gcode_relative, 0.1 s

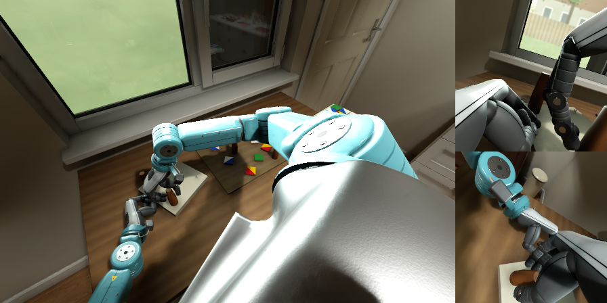R 420 -218 863, -21 -21 -96, 68 67 -30, 35, tips 15 22 124, 21 72 125, 4 72 126. L 497 -200 811, 12 -88 -46, -99 -5 -16, 0, tips 21 -44 80, 17 -49 125, 6 -43 74. Base. Head -57 47. Camera 103 -67 1383, 37 -58 -73, -84 -54 0

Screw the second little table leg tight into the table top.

T1 G91 G1 X-0.3 Y-0.4 Z-0.4 A0.1 B0.1 C11.8 S35.3
